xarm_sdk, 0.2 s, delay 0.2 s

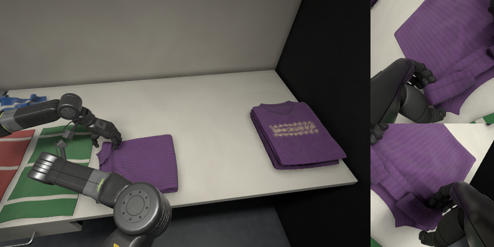R 402 72 847, -17 14 -98, 75 -63 -22, 52, tips 15 13 124, 21 81 125, 4 80 125, -12 81 122, -28 83 109. L 553 192 847, -13 18 -98, -56 80 22, 53, tips 15 -13 125, 21 -80 126, 4 -80 125, -13 -81 121, -27 -82 109. Base. Camera 310 -341 1525, 57 35 -75, 52 -86 0
right.set_servo_cartesian([402.0, 72.1, 846.8, -167.4, 0.3, 50.2])
right.set_gripper_position(462)
right.move_thumb(14.9, 13.4, 124.5)
right.move_index(21.0, 80.7, 125.0)
right.move_middle(4.0, 80.4, 125.3)
right.move_ring(-12.1, 80.6, 121.9)
right.move_little(-27.7, 83.1, 109.2)
left.set_servo_cartesian([553.1, 192.2, 846.5, 167.4, -0.1, -144.9])
left.set_gripper_position(465)
left.move_thumb(15.1, -12.8, 124.6)
left.move_index(21.0, -80.3, 125.5)
left.move_middle(4.1, -80.4, 125.0)
left.move_ring(-13.0, -80.7, 121.5)
left.move_little(-27.2, -82.5, 109.4)
base.move(0.0, 0.0, 0.0)

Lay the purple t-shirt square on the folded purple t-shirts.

right.set_servo_cartesian([391.1, 86.6, 847.5, -167.4, 0.3, 50.3])
right.set_gripper_position(464)
right.move_thumb(14.7, 13.6, 124.2)
right.move_middle(4.3, 81.2, 125.0)
right.move_ring(-12.0, 80.8, 121.9)
right.move_little(-27.5, 82.5, 109.0)
left.set_servo_cartesian([542.0, 206.7, 847.2, 167.4, -0.2, -144.9])
left.move_thumb(15.0, -13.0, 124.6)
left.move_index(21.0, -80.3, 125.6)
left.move_ring(-12.9, -80.0, 121.3)
left.move_little(-27.1, -82.6, 109.3)
base.move(0.1, -0.2, 0.0)
